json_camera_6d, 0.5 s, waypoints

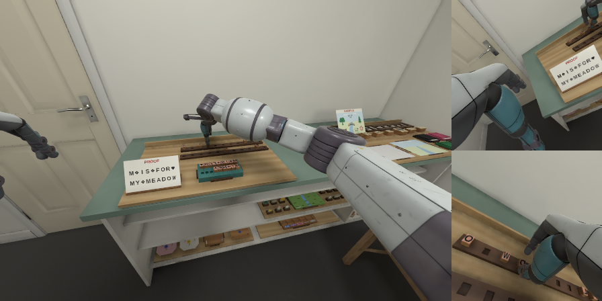R -101 -61 832, -1 81 59, -11 -59 80, 13, tips 21 35 153, 23 82 155, 8 54 93. L -444 41 332, 0 85 52, 27 50 -82, 119, tips 22 14 152, 30 -130 154, 6 -130 154. Base. Head -16 31. Camera 1252, 0 -85 -52
{"right": {"position": [-0.101, -0.061, 0.832], "rotation": [-0.993, 0.063, -0.095, -0.114, -0.587, 0.801], "gripper": 0.013, "thumb": [0.021, 0.035, 0.153], "index": [0.023, 0.082, 0.155], "middle": [0.008, 0.054, 0.093]}, "left": {"position": [-0.444, 0.041, 0.332], "rotation": [0.963, -0.139, 0.230, 0.269, 0.500, -0.824], "gripper": 0.119, "thumb": [0.022, 0.014, 0.152], "index": [0.030, -0.130, 0.154], "middle": [0.006, -0.130, 0.154]}, "base": [0.000, 0.000, 0.000], "head": [-0.272, 0.546]}

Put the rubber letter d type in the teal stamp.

{"right": {"position": [-0.101, -0.045, 0.842], "rotation": [-0.993, 0.062, -0.095, -0.114, -0.595, 0.796], "gripper": 0.012, "thumb": [0.022, 0.034, 0.153], "index": [0.023, 0.081, 0.155], "middle": [0.008, 0.054, 0.092]}, "left": {"position": [-0.444, 0.040, 0.332], "rotation": [0.963, -0.138, 0.230, 0.269, 0.499, -0.824], "gripper": 0.119, "thumb": [0.022, 0.014, 0.152], "index": [0.030, -0.130, 0.154], "middle": [0.006, -0.130, 0.154]}, "base": [0.000, 0.000, 0.000], "head": [-0.270, 0.546]}
